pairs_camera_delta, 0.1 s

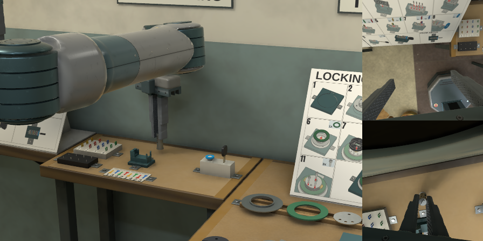R -59 35 1630, 2 95 31, 71 20 -68, 16. L -519 -192 1544, 2 95 31, 94 9 -34, 128. Camera 590, -2 -95 -31

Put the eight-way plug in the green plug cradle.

R: position x=-1 y=+0 z=+0 rotation rx=+0.4 ry=+23.8 rz=+7.7 grip=-16 | L: position x=+0 y=+0 z=+0 rotation rx=+0.0 ry=-0.1 rz=-0.1
